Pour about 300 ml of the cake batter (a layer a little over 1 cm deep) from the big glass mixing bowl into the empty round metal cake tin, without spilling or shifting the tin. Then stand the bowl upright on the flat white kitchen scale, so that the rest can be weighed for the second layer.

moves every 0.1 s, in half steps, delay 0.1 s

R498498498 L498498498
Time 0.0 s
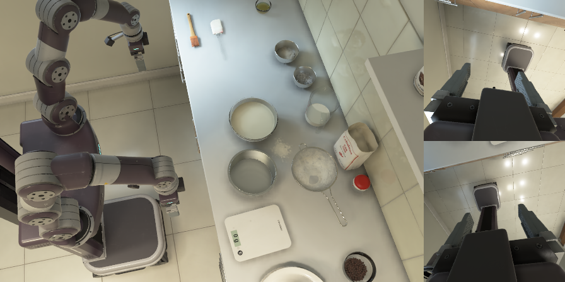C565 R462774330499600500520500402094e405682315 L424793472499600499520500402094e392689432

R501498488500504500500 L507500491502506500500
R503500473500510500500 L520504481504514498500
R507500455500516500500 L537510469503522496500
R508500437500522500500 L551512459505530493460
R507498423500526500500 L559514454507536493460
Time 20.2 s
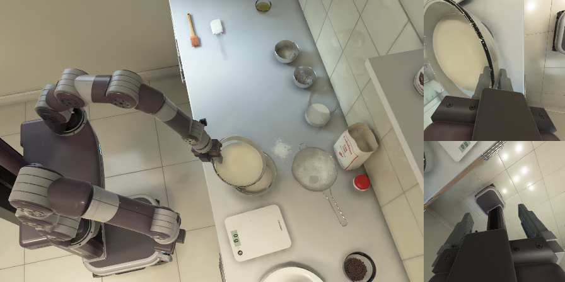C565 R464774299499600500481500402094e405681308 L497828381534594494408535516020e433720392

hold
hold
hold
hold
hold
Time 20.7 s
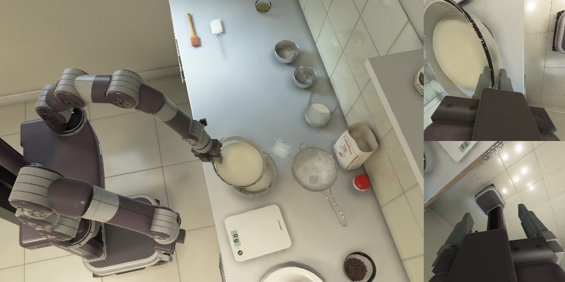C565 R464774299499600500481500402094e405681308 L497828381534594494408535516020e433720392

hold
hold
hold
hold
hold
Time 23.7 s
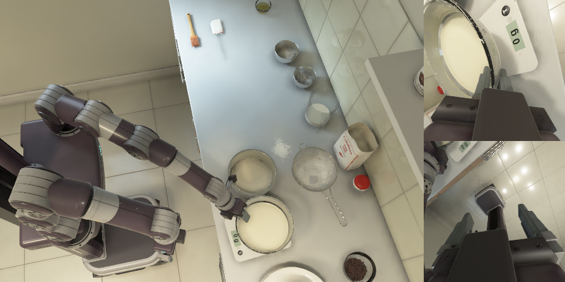C565 R464774299499600500481500402094e405681308 L522844329548585478424553537020e439759369

L502516500
L500510498
L500506498
L500506500
L500502500
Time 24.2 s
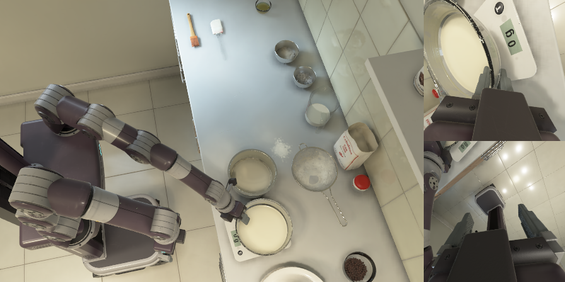C565 R464774299499600500481500402094e405681308 L522850329548585477424553537020e439767369

L502500500
hold
hold
hold
hold
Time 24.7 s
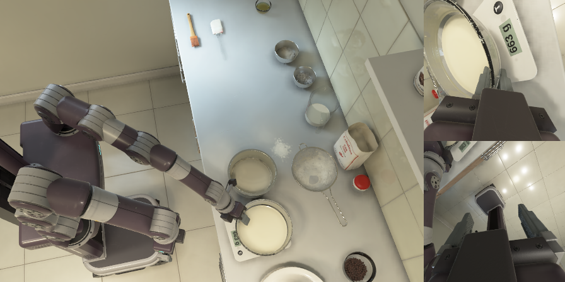C565 R463774299499600500481500402094e405681308 L522852329549584477425555537020e439770369

hold
L498498502500500496504
hold
hold
hold
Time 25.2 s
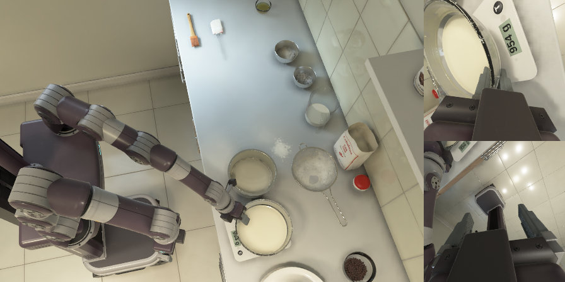C565 R464774299499600500481500402094e405681308 L522852329549584477425555537020e439769369

hold
L498496500498500496506
L498500500500500502510
L498500500500500502504
L496498500500500498504
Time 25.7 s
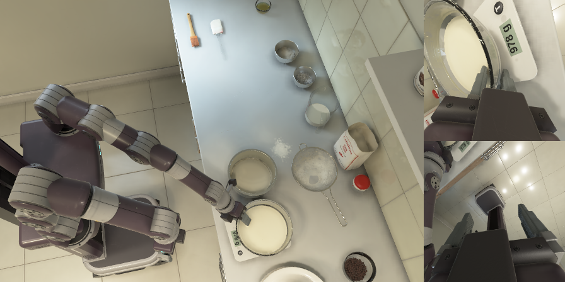C565 R463774299499600500481500402094e405681308 L522852329549584477424554537030e439770369

hold
hold
hold
L496494502
L493488505
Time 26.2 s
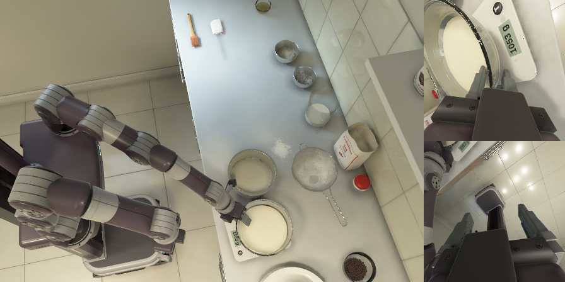C565 R463774299499600500481500402094e405681308 L522852329549584477425555537034e439770369

L489480507
L481470510
L475460511
L467450514
L462442519500500504500
